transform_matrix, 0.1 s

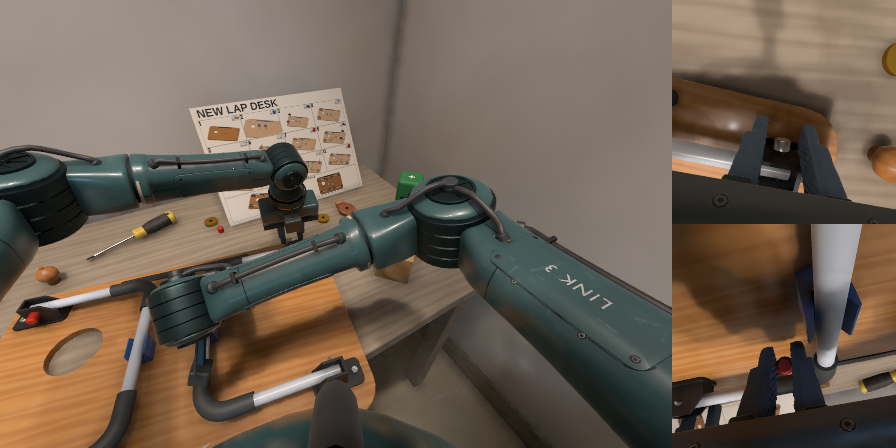R 392 202 43, 58 20 -79, -32 95 0, 13. L 558 102 49, 23 9 -97, 33 -94 -1, 28. Base. Head 0 40. Camera 114 0 458, 77 0 -64, 0 -100 0
right matrix: -0.747 -0.319 0.583 0.392 -0.249 0.948 0.200 0.202 -0.616 0.004 -0.788 0.043; gripper: 0.013
left matrix: 0.915 0.330 0.233 0.558 0.318 -0.944 0.087 0.102 0.249 -0.006 -0.968 0.049; gripper: 0.028
base: 0.000 0.000 0.000
head: 0.000 0.699

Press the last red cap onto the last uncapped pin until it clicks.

right matrix: -0.748 -0.319 0.582 0.399 -0.249 0.948 0.199 0.182 -0.615 0.004 -0.788 0.056; gripper: 0.000
left matrix: 0.911 0.313 0.268 0.567 0.304 -0.950 0.075 0.117 0.278 0.014 -0.960 0.082; gripper: 0.031
